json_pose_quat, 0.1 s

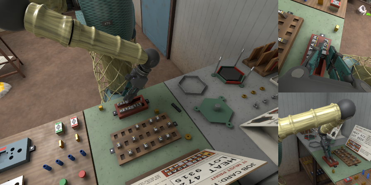R 586 26 933, 10 -55 -83, -98 -18 -1, 19. Base. Camera 1083 15 1529, -64 9 -76, 22 97 -6
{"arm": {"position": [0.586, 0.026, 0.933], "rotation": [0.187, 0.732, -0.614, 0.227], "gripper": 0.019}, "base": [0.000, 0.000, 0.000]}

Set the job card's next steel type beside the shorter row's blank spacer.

{"arm": {"position": [0.585, 0.026, 0.922], "gripper": 0.008}}
